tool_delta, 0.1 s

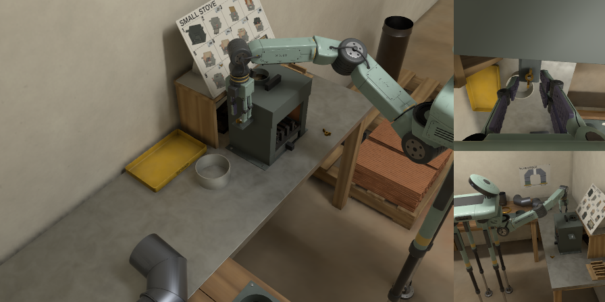R 10 1010 1204, 0 100 0, 80 0 -60, 40. Base. Camera 1266, -3 71 71, 100 4 0

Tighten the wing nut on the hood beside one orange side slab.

R500500496499500439500 B500500500
